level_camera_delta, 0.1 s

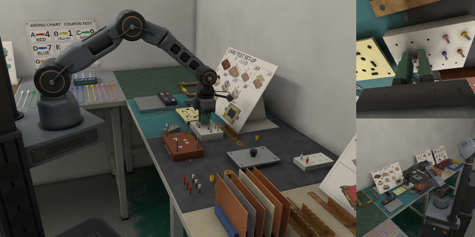R 104 513 1156, -1 100 0, 29 1 -96, 14. Base. Camera 557, 0 40 92, 100 1 0

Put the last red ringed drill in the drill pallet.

R500500500500500499486 B500500500
